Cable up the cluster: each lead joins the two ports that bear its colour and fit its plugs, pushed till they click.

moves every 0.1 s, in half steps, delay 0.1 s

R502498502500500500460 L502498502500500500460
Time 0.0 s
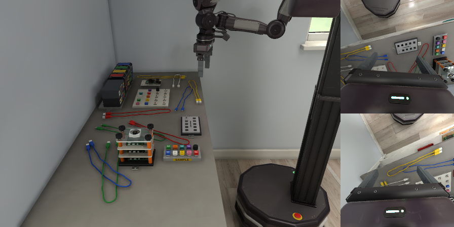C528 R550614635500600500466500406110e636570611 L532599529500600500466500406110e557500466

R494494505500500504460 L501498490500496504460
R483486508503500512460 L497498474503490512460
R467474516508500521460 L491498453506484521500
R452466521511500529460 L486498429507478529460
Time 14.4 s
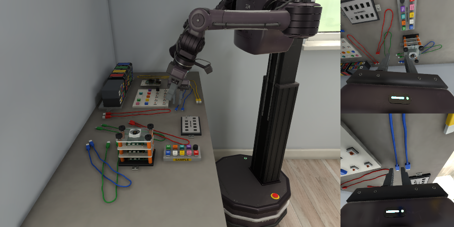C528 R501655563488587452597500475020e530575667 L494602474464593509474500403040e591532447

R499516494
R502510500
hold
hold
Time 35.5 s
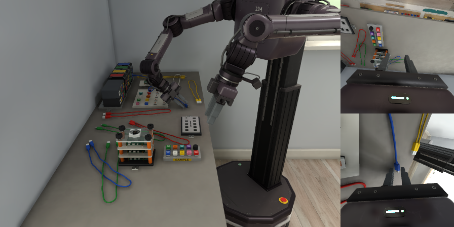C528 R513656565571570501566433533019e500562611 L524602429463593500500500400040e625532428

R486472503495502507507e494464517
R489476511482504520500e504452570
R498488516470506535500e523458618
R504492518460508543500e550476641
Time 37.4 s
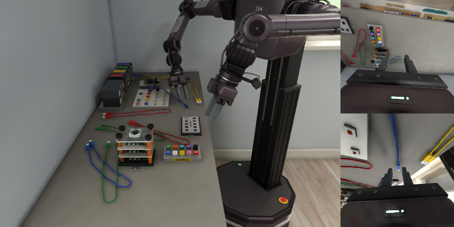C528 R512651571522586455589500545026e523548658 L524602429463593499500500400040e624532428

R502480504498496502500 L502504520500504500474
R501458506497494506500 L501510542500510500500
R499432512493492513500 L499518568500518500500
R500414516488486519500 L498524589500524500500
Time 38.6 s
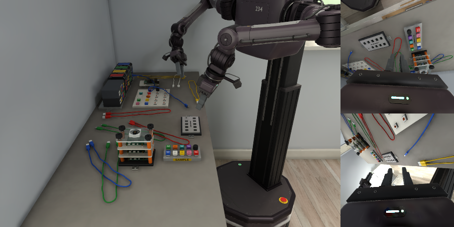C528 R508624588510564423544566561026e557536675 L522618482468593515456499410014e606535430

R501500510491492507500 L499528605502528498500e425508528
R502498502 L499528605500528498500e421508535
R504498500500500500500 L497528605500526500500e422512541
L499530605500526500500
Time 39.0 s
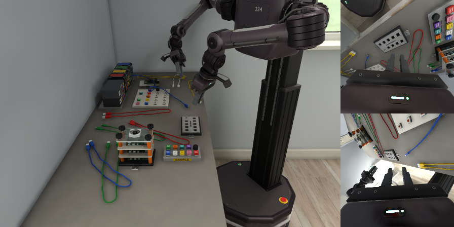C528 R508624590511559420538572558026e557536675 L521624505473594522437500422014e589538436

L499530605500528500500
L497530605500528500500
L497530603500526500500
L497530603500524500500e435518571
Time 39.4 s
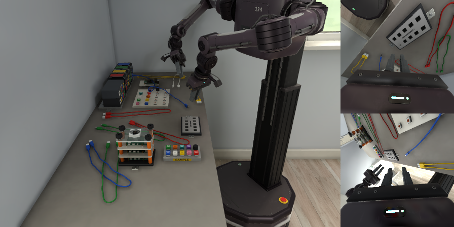C528 R507624591511559420538572558026e557536675 L520632532479594527421500439014e569544451

L497530605500524500500
L499532601500522500500
L499542587500518502500
L499550564500514502500
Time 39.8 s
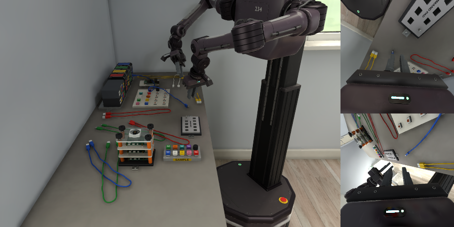C528 R507624591511559420538572558026e557536675 L519641554484594530412500453014e558550469

L502548534
L503538510e494516521
L504520498e499504506
Le500504502
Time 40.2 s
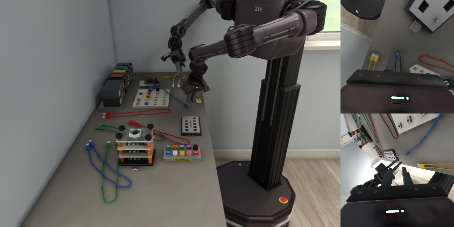C528 R508624590511559420538572558026e557536675 L519649559485594530410500455014e556554474

L502500500500502500500
hold
hold
hold
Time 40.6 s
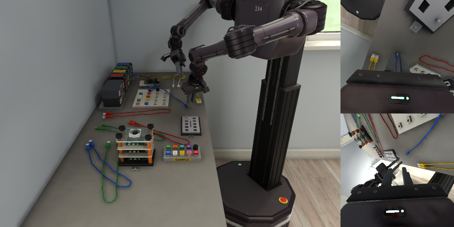C528 R508624591511559420538572558026e557535675 L519649559485594531410500456014e556554474

hold
R504498498 L504498496
R504498496 L503498494
hold
hold
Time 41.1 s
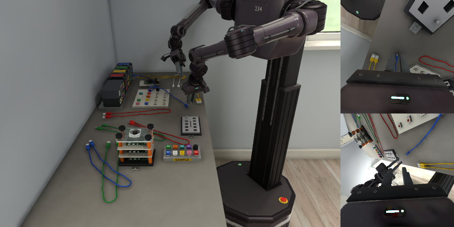C528 R508624590511559420538572558026e557535675 L519649558485594531410500456014e556554474

hold
R502498500 L501512506500498500500
L499526510
L497528512
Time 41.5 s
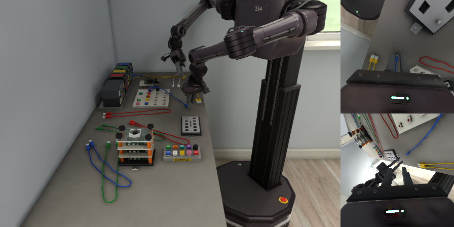C528 R508624590511559420538572558026e557535675 L518652559485594530410500455014e556556475

L497524510500498502500
L499520508
L501516506
L500514504
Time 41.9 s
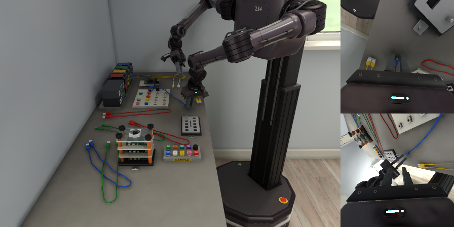C528 R508624590511559420538572558026e557535675 L517657562484594530411500455014e556559478

L498514504
L500512504
L502506502
L502502498
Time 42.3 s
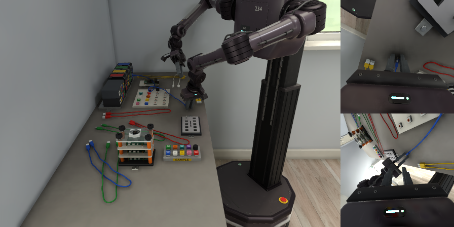C528 R508624590511559420538572558026e557535675 L517660562484594530411500455014e555561480

L502502498500500500486
hold
hold
hold
hold
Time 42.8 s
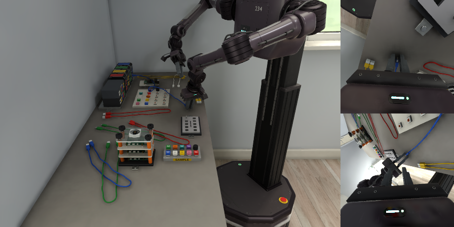C528 R508624590511559420538572558026e556535675 L517660562484594530411500455004e555561480

hold
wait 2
L500482498502498498500
L500462498504496496500e495478494
L502458498508490485500
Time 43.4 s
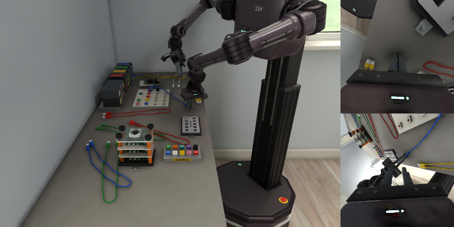C528 R507624590511559420538572558026e556536675 L517657562485594531411501454003e555559479

L504464500513482474500
L504474500519480472500
L502480498521478472500
L500482498521478472500
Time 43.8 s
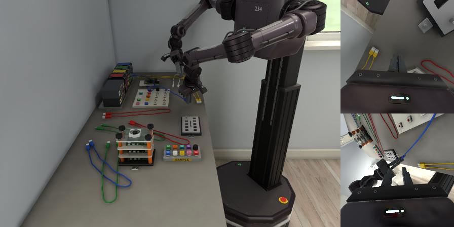C528 R508624590511559420538572558026e557536675 L517651562496592539419519445003e556559476

R504500498 L502484498523480471500
R505508487500500498500 L502484500523480473500
R505516475 L502484500523478475500
R506524463 L502484500526478477500
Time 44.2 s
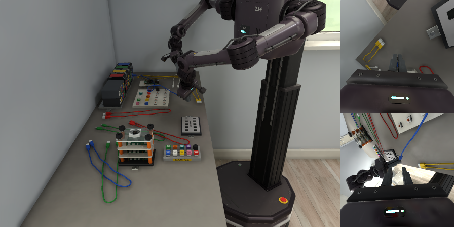C528 R508625589511559420538572558026e555536675 L517647562508584554435546439003e559564472

R509530457500502498500 L502486498528480477500
R511532455 L502486498524482481500
R508530459500502498500 L502488500519486486500
R506524465 L502494500509492493500
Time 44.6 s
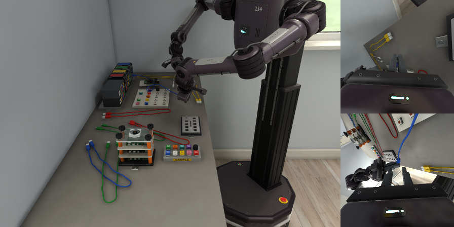C528 R509631580512558420540571558026e547539673 L516644562511570570454567441003e564570468

R505518475502502500500 L502498500
R505508487
hold
hold
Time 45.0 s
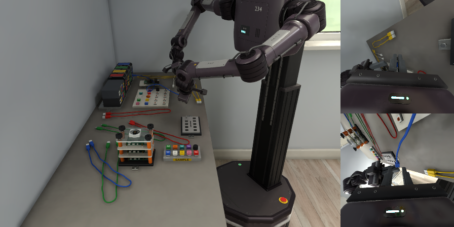C528 R510636574512559420541571558026e542541671 L516644562511567574459570442003e566572467

hold
R504508485498502498500
R505518473
R507520471498502498500 L502498500502500500500
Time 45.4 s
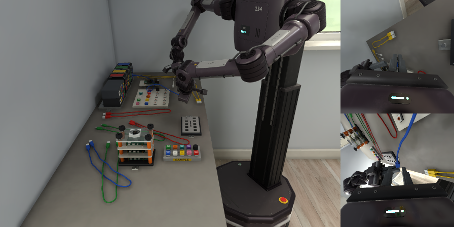C528 R510636573511558419542571557026e541541670 L516644562511567574459570442003e566572467

R507516473
R506514477
R506512481
R506510483
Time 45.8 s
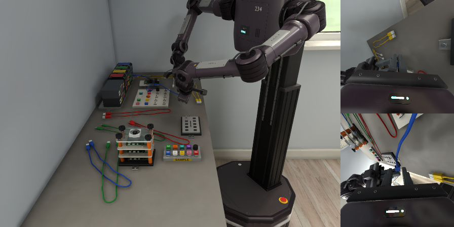C528 R511641567511557419543571556026e534544666 L516644562511566574459571443003e566572467

R504508483
R503504490
hold
hold
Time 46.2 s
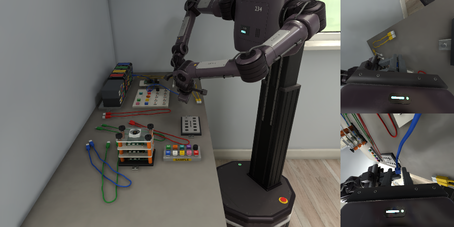C528 R511643564511557419543571556026e532545665 L516644562511566574459571443003e566572467

R504498500500500500473
hold
hold
hold
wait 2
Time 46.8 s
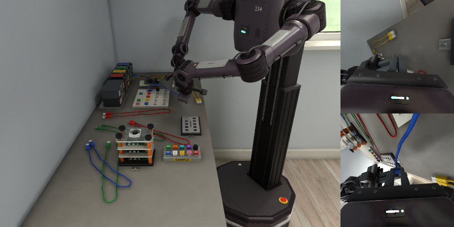C528 R511643564511557419543571556015e532545665 L516643562511566574459571443003e566572467

hold
hold
L504500500500500500513
hold
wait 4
